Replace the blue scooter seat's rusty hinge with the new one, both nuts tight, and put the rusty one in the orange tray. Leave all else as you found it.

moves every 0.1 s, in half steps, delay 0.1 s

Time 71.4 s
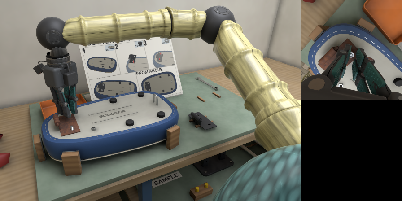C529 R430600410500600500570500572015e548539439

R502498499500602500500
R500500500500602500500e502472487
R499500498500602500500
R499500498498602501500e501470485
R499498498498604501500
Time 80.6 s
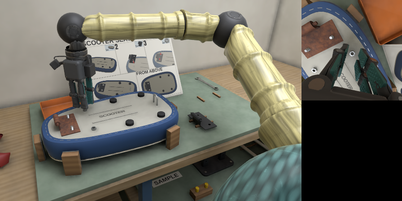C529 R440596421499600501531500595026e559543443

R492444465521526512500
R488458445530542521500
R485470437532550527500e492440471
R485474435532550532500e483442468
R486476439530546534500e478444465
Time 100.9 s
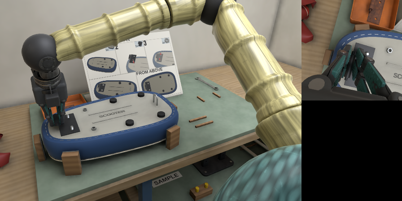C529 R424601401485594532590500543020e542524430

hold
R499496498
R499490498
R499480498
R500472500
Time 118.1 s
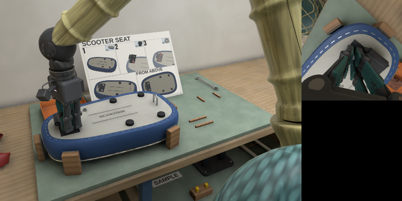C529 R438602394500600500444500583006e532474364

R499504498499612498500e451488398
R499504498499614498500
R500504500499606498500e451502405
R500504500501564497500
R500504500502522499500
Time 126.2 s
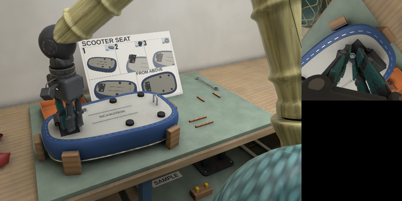C529 R438601394500600500407500538015e541479382

R499500498500384500500
R500500500500384500500e529552592
R500500500500382500500
R500500500500382500500e520558580
R499500498501384502500
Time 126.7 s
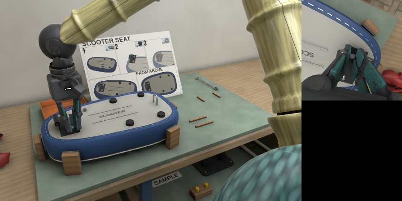C529 R438601394500600500434500425015e548493406

R500500500501384502500e514558567
R500500500502386499500e508558563
R500502500502388499500
R499500498500388500500e505552547
R499498498500388500500
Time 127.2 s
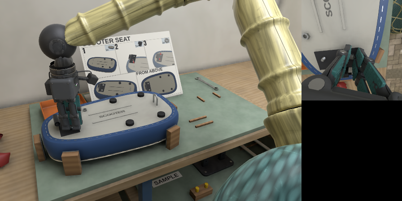C529 R438601393500600500526500403015e551508421

R500500500502390499500e503550539
R500502500502394499500
R499502498500394500500e498546532
R497500497500394500500
R495504497500406500500e495538523
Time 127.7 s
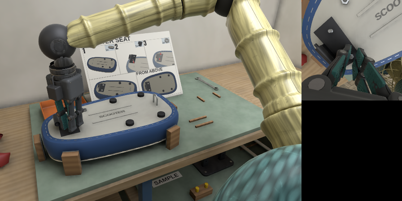C529 R438601393500600500596500473015e551521430

R497510497500434500500
R500514500500462500500
R500506500500484500500
hold
hold
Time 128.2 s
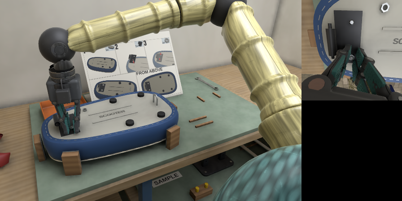C529 R438603393500600500598500517015e551525433

hold
R502500499500500500485
hold
hold
R500500500
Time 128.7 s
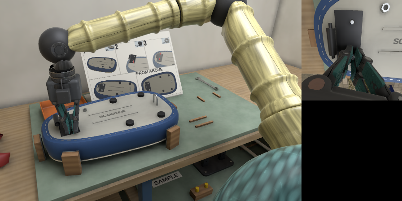C529 R438603393500600500598500517007e551525433

R500500500500520500500
R500500500500562500500e501480489
R500500500500594500500
R500500500500606500500e502460474
R500500500500608500500
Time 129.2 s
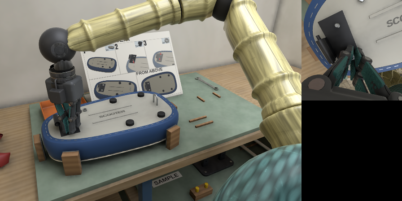C529 R438603393500600500590500457006e551519429

R500500500500608500500e500456468
R500500500499608498500
R500500500497608499500e496452461
R500500500500608500500e497452459
R500500500500610500500
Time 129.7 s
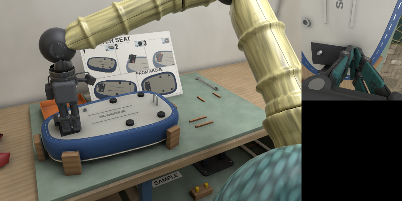C529 R438603393500600500510500400006e550506419

R500500500499614498500e490446446
R499500498499614498500
R499500498499614498500e486444433
R499500498499614498500
R499502498499614498500e479446425
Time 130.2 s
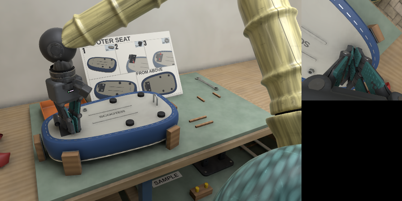C529 R438603393500600499416499446006e546491402

R499502498499614498500
R499502498499614498500e471452415
R499502498499614498500
R499502498499612498500e465460406
R499502498499612498500
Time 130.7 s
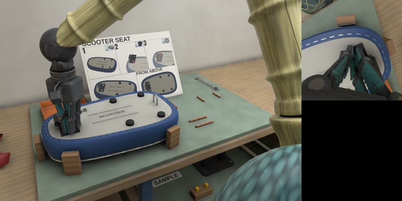C529 R438603394499600499413500549006e538478379

R499502498499614498500e458472400
R499502498499614498500
R499504498499614498500e451484398
R500504500501614497500
R500504500499608496500e449498403
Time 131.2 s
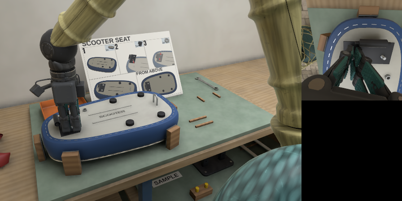C529 R438603394499600500514501599006e526472351

R500504500501570497500
R500504500501524497500
hold
hold
R500496500500482500510e499500492
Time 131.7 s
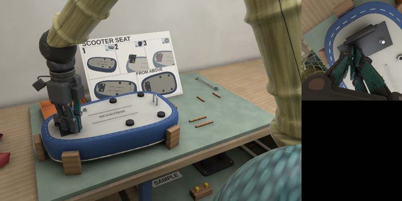C529 R438603394500600500535500594006e521473343

R500490500500460500509
R502488499502426499500
R504494501502396499500
R503500501500384500500e549504602
R500500500500382500500
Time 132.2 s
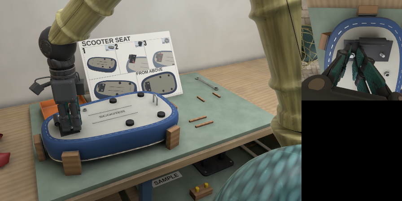C529 R439601394500600500461500592015e530473357

R500500500500382500500e546520607
R499500498501384502500e545528609
R500498500501384502500
R500498500500384500500e535540600
R499500498502384499500
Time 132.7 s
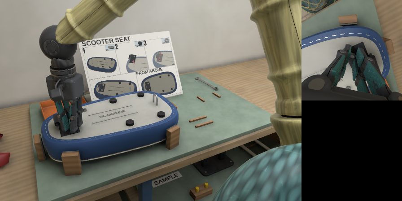C529 R439601393500600500400500505015e542480385

R500502500500382500500e529552592
R500500500500382500500e527558592
R500500500500384500500
R499500498500384500500e516556575
R499500498501384502500
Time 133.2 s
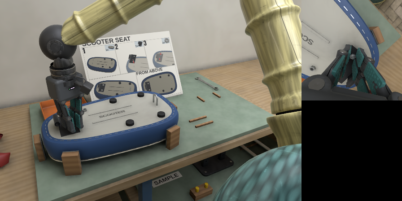C529 R438601393500600500452500412015e549495408

R500500500501386502500e512558561
R499500498502388499500
R499500498502388499500e504554551
R499500498500388500500
R501502502500390500500e501552542
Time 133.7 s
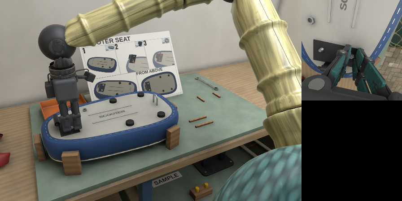C529 R438601393500600500555500417015e551510422

R500500500502392499500
R499500496502394499500e498546532
R496500495500394500500
R496506499500406500500
R497510499500434500500e496530518
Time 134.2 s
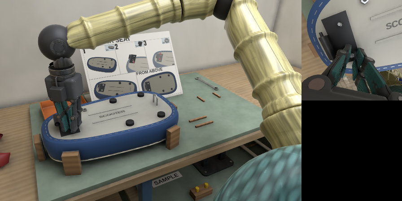C529 R438602393500600500600500500015e551522430

R499510496500462500500e496524514
R500508500500484500500
hold
hold
R499500498500500500485
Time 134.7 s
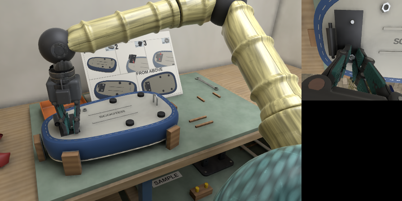C529 R438603393500600500598500518015e550525432

hold
hold
hold
R500500500500506500500
R500500500500542500500
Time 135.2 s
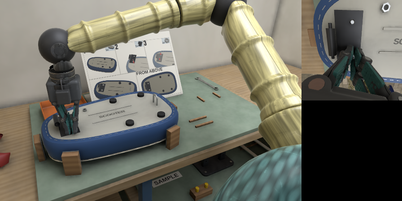C529 R438603393500600500599500516006e550525432

R500500500500584500500e502468480
R500500500500604500500
R500500500500608500500e501456470
R500500500500610500500
R500498500498610501500e499454465
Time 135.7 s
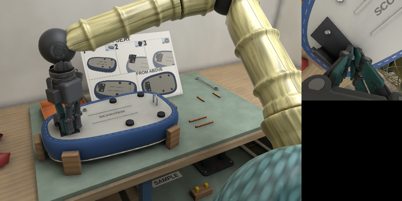C529 R438603393500600500572500430006e550513425

R500498500498608501500
R500498500500608500500e497452459
R499498498499610498500
R499498498498612501500e493446448
R501498497500614500500
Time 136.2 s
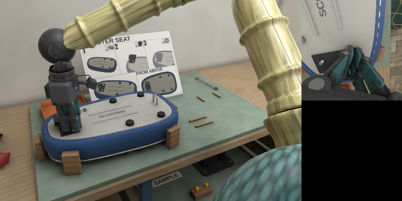C529 R438603393500600500475500403006e549500413

R502498499500614500500e489444434
R499498498500614500500
R500498500500614500500e481448424
R499500498500614500500
R500500500499614498500e475450413
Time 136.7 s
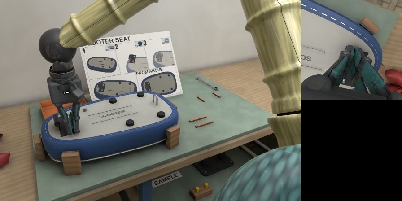C529 R438603393500600500403500477006e543485393

R500500500499602498500
R500500500500580500500e478470436
R500500500500566500500
R500500500500562500500
R500500500500562500500e481482449
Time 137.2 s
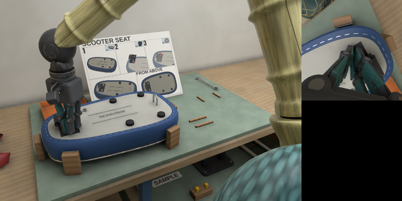C529 R438603393500600500413500550006e537477375

R500500500500562500500
R502500499499560498500
R501500497499562498500
R501500497500562500500e478490448
R502500499500562500500
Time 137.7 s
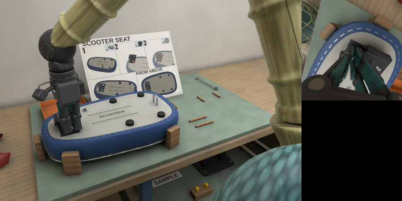C529 R438603393500600500453500588006e531474362

R502500499500562500500
R502500499500562500500
R502500499500550500500e480498458
R502500499500526500500
hold
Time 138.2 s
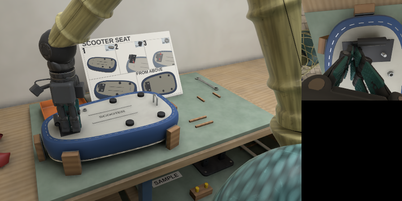C529 R438603393499600500494500600006e526472351

hold
R502492499500486500510
R502486499500460500509
R503486501500426500500e538504563
R502496499500398500500e544514593
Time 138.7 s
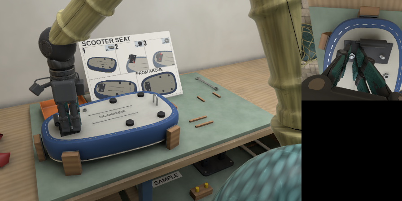C529 R438601393500600500463500593015e531473358

R500502500500386500500e543522604
R497502499501388502500
R497508497503414501500e523528577
R497514499502444499500e510522554
R498510501500474500500e503512527
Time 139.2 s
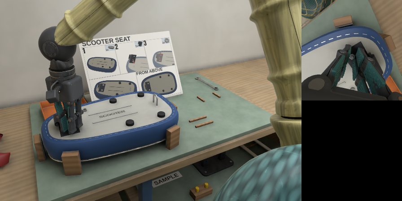C529 R438603393500600500405500531015e539479381

R500502500500492500500
hold
hold
R500502500498502501485
hold
hold
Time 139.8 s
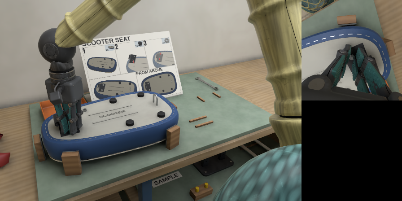C529 R438603393500600500404500528008e540480382

hold
R499502498500506500500
R500502500500530500500
R500502500500558500500
R499502498499566498500e477482442
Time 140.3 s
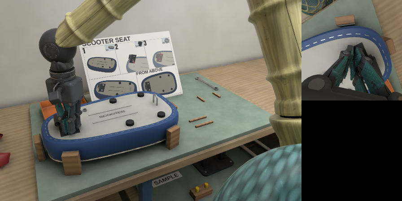C529 R438603393499600500409500541006e537477376

R500500500499564498500
R500500500500550500500
R500500500500534500500e489492472
R502500499500528500500
R502500499500528500500
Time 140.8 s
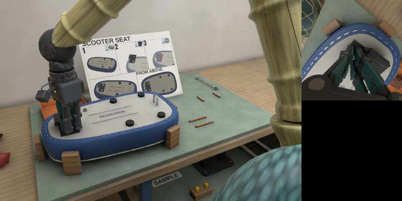C529 R438603394500600500433500574006e533475367

R501500497500526500500
R501500497500526500500
R501500497500526500500e492496482
R502500499500526500500
R502500499500526500500
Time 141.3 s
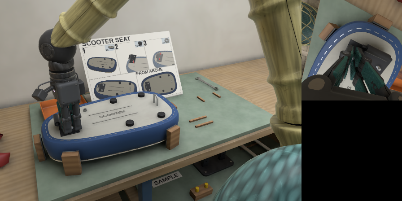C529 R438603394500600500448500585006e531474363

R502500499500528500500
R502500499500528500500
R502500499500530500500
R502500499499544498500
R502500499497558499500e478496454
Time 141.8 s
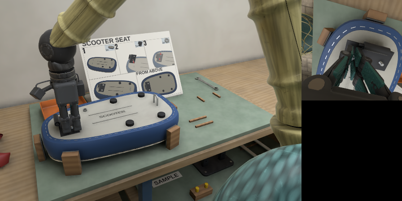C529 R438603394500600500468500595006e528473356

R502500499500566500500
R502500499500566500500e473498446
R502500499500552500500
R502498499500536500500
R502498499500530500500
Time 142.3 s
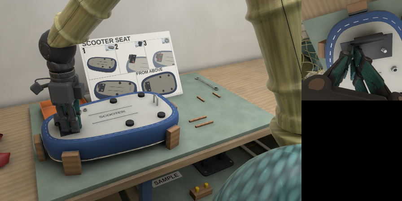C529 R438603394500600500512500599006e523472346

R502498499500530500500
R502498499500530500500
R502498499499528498500
hold
R502498499498514501500
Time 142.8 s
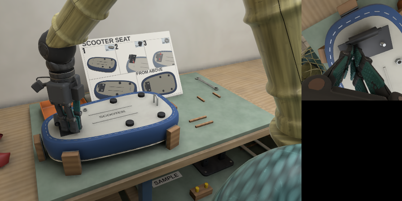C529 R438603394500600501529499596007e520473342

R500500500500500500500
hold
hold
hold
hold
R502500499500506500510
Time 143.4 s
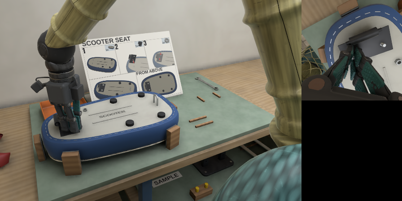C529 R438603394501600501526499597006e520473342

R502500499500506500508
hold
R502498499500508500500
R502496499500500500500
R502486499500474500500
